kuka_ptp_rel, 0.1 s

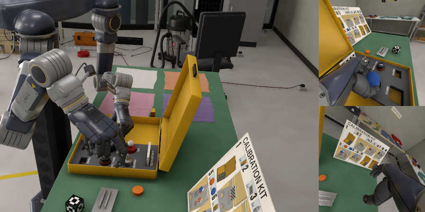R joints 65 65 -31 87 54 -103 -9, 481 -471 293, 0 0 -100, 100 0 0, 62, tips 15 8 125, 23 85 125, 6 85 125, -10 40 66, -22 39 60. L joints 75 -4 -119 109 14 -65 26, 303 -152 70, -27 -51 -82, -89 46 0, 25, tips 15 -18 124, 17 -72 125, 6 -45 63, -10 -43 56, -22 -42 51. Torso joints 584. Base. Camera 801 -965 771, -31 81 -50, 92 39 6

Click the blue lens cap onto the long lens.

R: GRIP(62.0)
L: PTP_REL {A1 -0.28, A2 0.53, A3 0.00, A4 -0.20, A5 0.20, A6 0.57, A7 0.31}
L: GRIP(10.2)
